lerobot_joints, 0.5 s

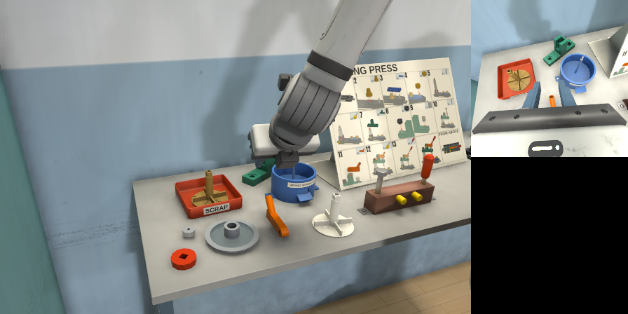R joints -33 31 125 -79 45 -33, 528 122 123, 52 -49 -70, -70 -72 -1, 34. Torso joints 336. Camera 229 680 408, 51 -76 -40, -83 -56 0
{"j1.pos": -33.4, "j2.pos": 30.5, "j3.pos": 125.4, "j4.pos": -78.8, "j5.pos": 45.4, "j6.pos": -33.1, "grip.pos": 31, "t1.pos": 336.4}

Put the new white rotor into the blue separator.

{"j1.pos": -39.2, "j2.pos": 25.0, "j3.pos": 136.8, "j4.pos": -66.6, "j5.pos": 48.2, "j6.pos": -24.0, "grip.pos": 31, "t1.pos": 336.4}
